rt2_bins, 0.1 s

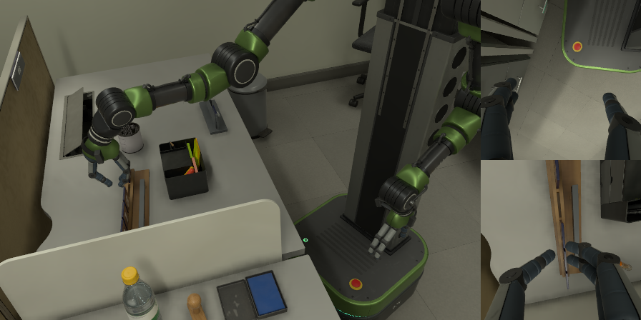R 779 -271 883, -6 3 -100, -88 47 6, 16, tips 0 -17 145, 12 16 147, -12 16 147. L 168 222 605, 17 0 -99, -99 0 -17, 126, tips 0 75 145, 12 -74 147, -12 -74 147. Base. Camera 978 615 1649, -43 -62 -65, -80 60 -5

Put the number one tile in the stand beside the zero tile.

0 128 128 128 128 128 128 224 128 128 128 128 128 128 128 128 128 128 128 128 128 128 128 0 128 128 128 128 128 128 128 128 128 133 141 128
